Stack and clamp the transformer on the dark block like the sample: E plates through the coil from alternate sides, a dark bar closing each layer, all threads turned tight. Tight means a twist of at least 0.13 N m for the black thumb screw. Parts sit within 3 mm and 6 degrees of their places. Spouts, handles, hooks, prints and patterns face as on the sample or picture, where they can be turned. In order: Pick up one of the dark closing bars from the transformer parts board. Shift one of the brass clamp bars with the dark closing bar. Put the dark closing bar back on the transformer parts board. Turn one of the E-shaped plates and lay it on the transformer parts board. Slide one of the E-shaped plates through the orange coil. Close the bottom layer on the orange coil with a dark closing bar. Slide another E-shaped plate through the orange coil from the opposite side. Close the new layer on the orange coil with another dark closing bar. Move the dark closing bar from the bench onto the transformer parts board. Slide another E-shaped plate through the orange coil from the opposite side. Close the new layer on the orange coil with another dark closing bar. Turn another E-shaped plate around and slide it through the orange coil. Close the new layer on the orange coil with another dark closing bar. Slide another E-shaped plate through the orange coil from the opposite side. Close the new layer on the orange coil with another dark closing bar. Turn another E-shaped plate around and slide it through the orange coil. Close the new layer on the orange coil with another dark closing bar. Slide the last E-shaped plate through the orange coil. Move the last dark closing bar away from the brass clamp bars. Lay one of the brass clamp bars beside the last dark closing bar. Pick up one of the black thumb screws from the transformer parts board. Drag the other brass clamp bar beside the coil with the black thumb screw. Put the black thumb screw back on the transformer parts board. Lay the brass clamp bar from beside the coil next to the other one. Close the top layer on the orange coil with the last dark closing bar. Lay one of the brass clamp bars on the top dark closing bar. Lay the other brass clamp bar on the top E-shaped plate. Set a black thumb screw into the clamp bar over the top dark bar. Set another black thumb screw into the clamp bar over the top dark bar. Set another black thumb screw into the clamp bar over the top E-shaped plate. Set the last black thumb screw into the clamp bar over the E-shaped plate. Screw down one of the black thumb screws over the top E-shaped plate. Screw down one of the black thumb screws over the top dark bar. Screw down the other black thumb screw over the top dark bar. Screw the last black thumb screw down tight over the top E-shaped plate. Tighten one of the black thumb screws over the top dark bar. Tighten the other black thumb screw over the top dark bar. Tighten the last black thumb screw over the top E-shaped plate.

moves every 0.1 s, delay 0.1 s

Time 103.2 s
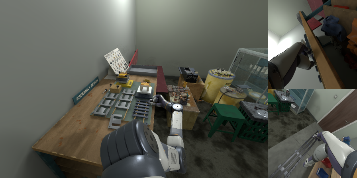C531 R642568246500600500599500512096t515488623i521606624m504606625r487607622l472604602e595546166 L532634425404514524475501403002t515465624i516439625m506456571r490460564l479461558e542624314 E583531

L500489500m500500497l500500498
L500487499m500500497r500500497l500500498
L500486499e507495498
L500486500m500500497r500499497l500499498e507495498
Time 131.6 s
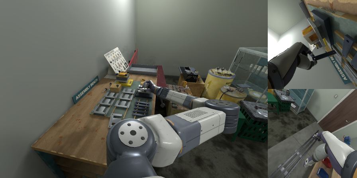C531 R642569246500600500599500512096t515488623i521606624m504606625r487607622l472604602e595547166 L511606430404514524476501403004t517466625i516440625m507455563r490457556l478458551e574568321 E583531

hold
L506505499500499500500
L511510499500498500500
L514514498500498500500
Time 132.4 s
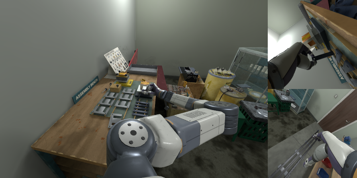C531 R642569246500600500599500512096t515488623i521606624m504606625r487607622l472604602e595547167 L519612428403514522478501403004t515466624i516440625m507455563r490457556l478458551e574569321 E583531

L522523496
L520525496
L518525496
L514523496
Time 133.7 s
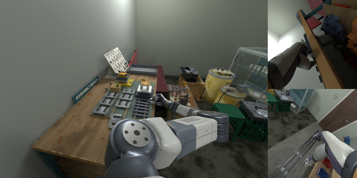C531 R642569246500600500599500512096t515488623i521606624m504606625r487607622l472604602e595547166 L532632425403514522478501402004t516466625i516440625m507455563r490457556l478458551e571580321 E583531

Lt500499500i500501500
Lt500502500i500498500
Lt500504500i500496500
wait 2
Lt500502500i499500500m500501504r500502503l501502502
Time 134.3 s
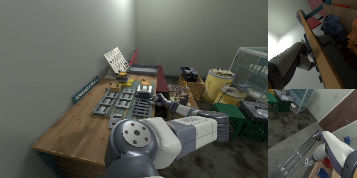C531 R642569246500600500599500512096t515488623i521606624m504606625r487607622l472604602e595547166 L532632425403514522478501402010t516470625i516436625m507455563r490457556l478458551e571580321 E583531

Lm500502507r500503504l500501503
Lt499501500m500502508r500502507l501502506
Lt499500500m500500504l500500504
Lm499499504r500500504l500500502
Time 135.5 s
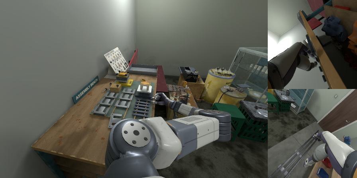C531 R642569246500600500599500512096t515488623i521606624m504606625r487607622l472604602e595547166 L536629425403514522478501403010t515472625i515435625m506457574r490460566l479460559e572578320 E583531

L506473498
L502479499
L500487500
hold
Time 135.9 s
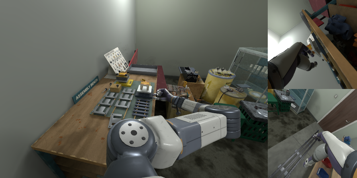C531 R642569246500600500599500512096t515488623i521606624m504606625r487607622l472604602e595547167 L538620424404514522478501403010t515472625i515435625m506457574r490460566l479461559e575571318 E583531

L500499500
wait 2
Lt500501500i500498500
Lt500509502i499488502
Lt500524502i499473502
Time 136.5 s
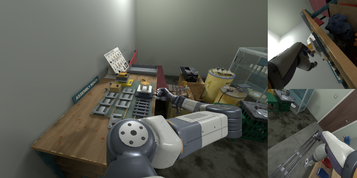C531 R642569246500600500599500512096t515488623i521606624m504606625r487607622l472604602e595547166 L538619424403514522478501402011t515472625i515435625m506457574r490460566l479461559e575570318 E583531

Lt500534499i500466499
Lt500531497i501472496
Lt500520496
hold
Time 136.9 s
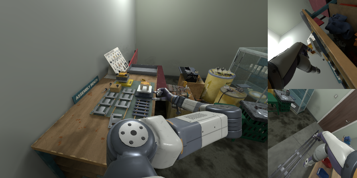C531 R642569246500600500599500512096t515488623i521606624m504606625r487607622l472604602e595547166 L538619424403514522478501402060t515503625i515401626m506457574r490460566l479461559e575570318 E583531

Lt500503499
hold
L498497498500500498500t500485501i500511501
L493492495499500496500t500483500
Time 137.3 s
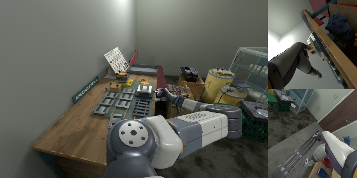C531 R642569246500600500599500512096t515488623i521606624m504606625r487607622l472604602e595547166 L538619424403514522478501402071t515512623i515395624m506457574r490460566l479461559e575570318 E583531

L483492488498500490500t500485497i500513500
L470497479498499484500t500490491i500513489
L459502472498499478500t501489484i500514484
L452504468498499474500t501491486i501511484
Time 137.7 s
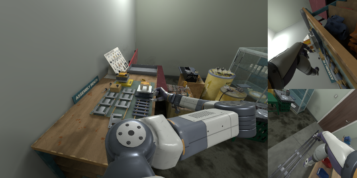C531 R642569246500600500599500512096t515488623i521606624m504606625r487607622l472604602e595547166 L529618418407531521479502402040t515491618i515416620m506457574r490460566l479461559e578563313 E583531

L449505466497498472500t500493494i500504496
L446506464497498471500t499495499i500503500m500500499r500500499l500500499
L446507464498499471500t500498499i500503499m500499500r500500501l501500500e493481517
L446506464499499471500t501498498i501502497r500500501
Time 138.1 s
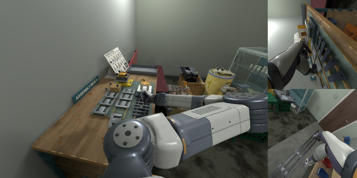C531 R642569246500600500599500512096t515488623i521606624m504606625r487607622l472604602e595547166 L508621403427566518482507402027t516482609i516423611m506457574r490460566l478461559e579553310 E583531

L447505466499499472500t501499498m500500501r500500501l500500501
L448504467499499473500i501503498r500500499e469482558
L453504470499499475500t500495499i501508498m500500498r500500497l500499498e458485564
L459504472500499477500t500500499i500501500m500500499r500500499l501500500e452492562
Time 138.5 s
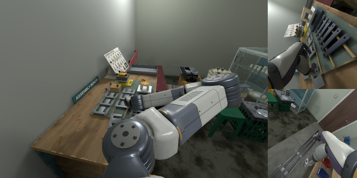C531 R642569246500600500599500512096t515488623i521606624m504606625r487607622l472604602e595547166 L487624389458589516487512402024t516481607i517426607m506456575r490460566l478461560e570546328 E583531

L464505475501500480500e448501557
L468506478501500483500t500502500i499496501m500500501r500500501l500500501e446506550
L475508484500500486500r500500501e449506539
L480511488500500489500e457507530
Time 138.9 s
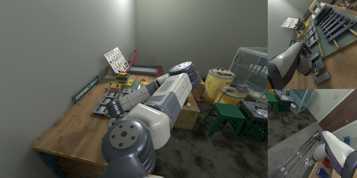C531 R642569246500600500599500512096t515488623i521606624m504606625r487607622l472604602e595547166 L474627379483597517492516402024t516480606i516426607m506456574r490460566l479461559e550546351 E583531

L488511494500500493500e470507518
L495510498500500497500e485505509
L499507500e493502504
Le497501501
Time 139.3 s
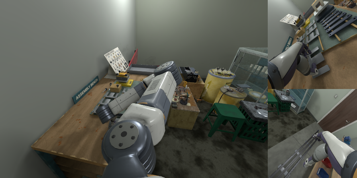C531 R642569246500600500599500512096t515488623i521606624m504606625r487607622l472604602e595547166 L470631376492598517493516402024t516480606i516426607m506456574r490460566l479461560e536549360 E583531

L500501500
hold
hold
hold
L500505499500499499500
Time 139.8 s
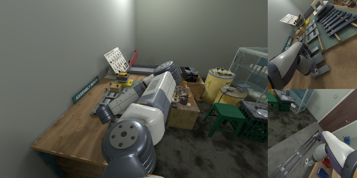C531 R642569246500600500599500512096t515488623i521606624m504606625r487607622l472604602e595547166 L470632376492598517493516402024t516480606i516426607m506456574r490460566l479461560e536548361 E583531

L500509497499498499500
L500510498499498500500
L500508500
hold
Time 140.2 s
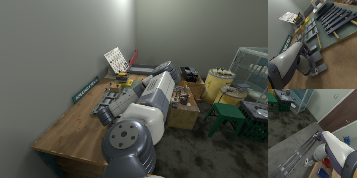C531 R642569246500600500599500512096t515488623i521606624m504606625r487607622l472604602e595547166 L470635376492598516496515401024t516480606i516426607m506456574r490460566l479461560e535549361 E583531

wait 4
L500501501
hold
L500501500
hold
hold
Lt500496500i500505500
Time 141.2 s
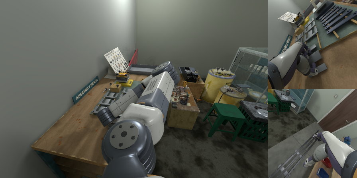C531 R642569246500600500599500512096t515488623i521606624m504606625r487607622l472604602e595547166 L470635376492598516496515401024t516480606i516426607m506456574r490460566l479461560e534549362 E583531

hold
Li501505500
Lt500497500
Lt500501500i500501500
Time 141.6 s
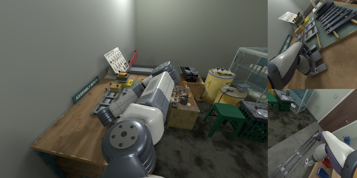C531 R642569246500600500599500512096t515488623i521606624m504606625r487607622l472604602e595547166 L470636376492598516496515401019t516477606i517430608m506456574r490460566l479461560e534549362 E583531

Lt500497499i500505498m500500498r500500498l500500499
Lt500493498i501508497m500500497r500500497l501500497
Lt501491498i502509497m500500497
Lt501490497i502510496m500500497r500500497l501499497
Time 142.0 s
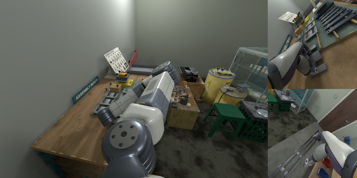C531 R642569246500600500599500512096t515488623i521606624m504606625r487607622l472604602e595547166 L470636376492598516496515401019t516477606i517431608m506456572r490460564l479461558e534549362 E583531

Lm500500497r500500497l501500498
Lm500500497l500500498
Lm500500497r500500497l500500498
hold
L500499501m500500497r500499497l500499498
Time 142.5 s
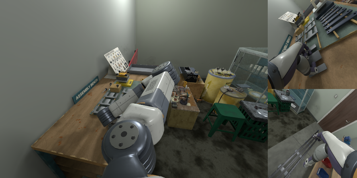C531 R642569246500600500599500512096t515488623i521606624m504606625r487607622l472604602e595547166 L470636376492598516496515401019t517477606i517431608m506456567r490460560l479460554e534549362 E583531

L500496500
L501491500m500500497r500499498l500499498
L501486499
L500487498
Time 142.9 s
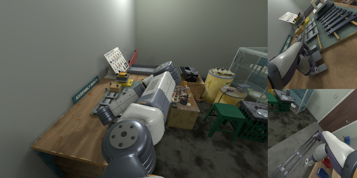C531 R642569246500600500599500512096t515488623i521606624m504606625r487607622l472604602e595547166 L470633376492598516496515401019t517477607i517431608m506456564r490459558l478459552e535549361 E583531

Li501510496m500499499r499499499l500499499
L500498500
hold
Lr500498499
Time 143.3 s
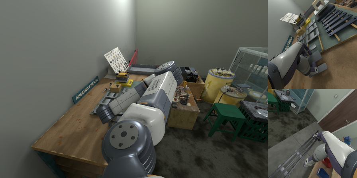C531 R642569246500600500599500512096t515488623i521606624m504606625r487607622l472604602e595547166 L470631375492598516496515401019t517477607i517431608m506455563r490458556l478458551e537548360 E583531

L500498500500502500500
L499496501499505499500
L498495504499510499500
L498497506499515500500
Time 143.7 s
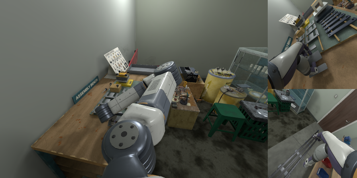C531 R642569246500600500599500512096t515488623i521606624m504606625r487607622l472604602e595547166 L470630376493599515491515401019t517477607i517431608m506455563r490457556l478458551e536548360 E583531

L498499507498521500500
L498499509497526499500
L497499511497529499500
L498500512496532500500
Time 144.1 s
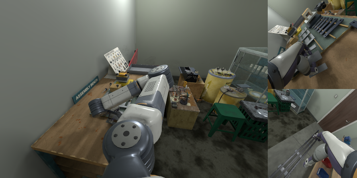C531 R642569246500600500599500512096t515488623i521606624m504606625r487607622l472604602e595547166 L469630379499599513460512409019t517477607i517431608m506455563r490457556l478458551e530553364 E583531

L500500513496534501500
L502499512497534501500
L503499512497534501500
L504500512497534502500
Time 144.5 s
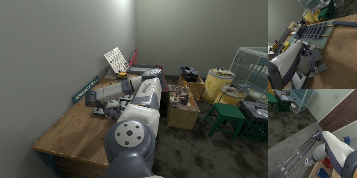C531 R642569246500600500599500512096t515488623i521606624m504606625r487607622l472604602e595547166 L470630384502600508421506439019t517477607i517431608m506455563r490457556l478458551e523558366 E583531

L505500512497534502500e491496503
Re500500500 L506500511497534502500e490486503
L507499510498532503500e494486501
L507499508499529503500e498489500
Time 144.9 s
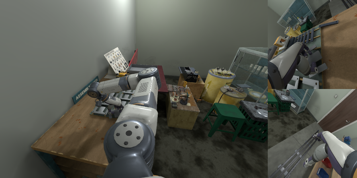C531 R642569246500600500599500512096t515488623i521606624m504606625r487607622l472604602e595547166 L472630389501600502401502484019t517477607i517431608m506455563r490457556l478458551e518557367 E583531

L507499507499525502500e498489500
L505500506499520502500e498491500
L504503504500514502500
L503506503500508501500
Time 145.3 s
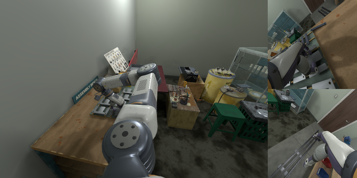C531 R642569246500600500599500512096t515488623i521606624m504606625r487607622l472604602e595547166 L474630392498600500402498518019t517477607i517431608m506455563r490457556l478458551e517553368 E583531

L502508502500503500500
L501507501500501500500
L500505500
hold
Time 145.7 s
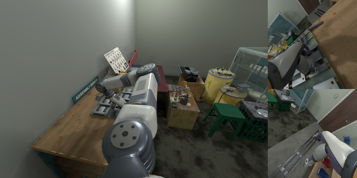C531 R642569246500600500599500512096t515488623i521606624m504606625r487607622l472604602e595547166 L475634393498600501403498523019t517477607i517431608m506455563r490457556l478458551e517553368 E583531

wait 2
Lt499493497i501508498
Lt500497499i501503499
Lt500501500i500499500
Lt500504500i500497500
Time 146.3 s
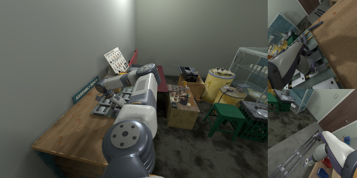C531 R642569246500600500599500512096t515488623i521606624m504606625r487607622l472604602e595547166 L475634393498600501403498523019t517477607i517431608m506455563r490457556l478458551e517553368 E583531

Lt499505501i499496500
Lt500503500i499496500m500500501
Lr500501501l500500501
L500501500i500498500
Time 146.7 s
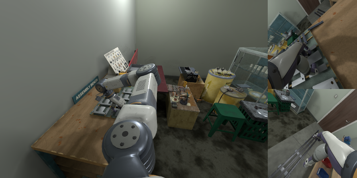C531 R642569246500600500599500512096t515488623i521606624m504606625r487607622l472604602e595547166 L475634393498600501403498523025t517481607i516427608m506455564r490457556l478458551e517553368 E583531

Li500498500
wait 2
L501493500
L501485500e503493499
L500483500m500501504r500500502l501502502e502490499
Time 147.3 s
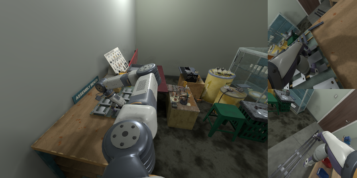C531 R642569246500600500599500512096t515488623i521606624m504606625r487607622l472604602e595547166 L475632393498600501403498523026t517481607i516425608m506455564r490458557l478458552e517553368 E583531

L500486499i500501500m500500506r500501504l500501502e502492499
L500491500m500500506r500501503l501502505e502495499
Lt499500500m500500506r500503504
Lm500501505r500502504l500500503
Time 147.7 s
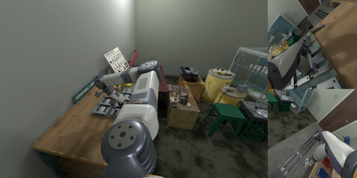C531 R642569246500600500599500512096t515488623i521606624m504606625r487607622l472604602e595547166 L475627393498600501403498523025t517481607i516426608m506456570r490459560l478460555e518549367 E583531

Ll500500502
Lr500499502
Lt500503505i499493504m500499505r500499502
Lt501517512i500475507m499488524r499498516l501502507
Lt501534512i502456503m497454540r497477542l500496528
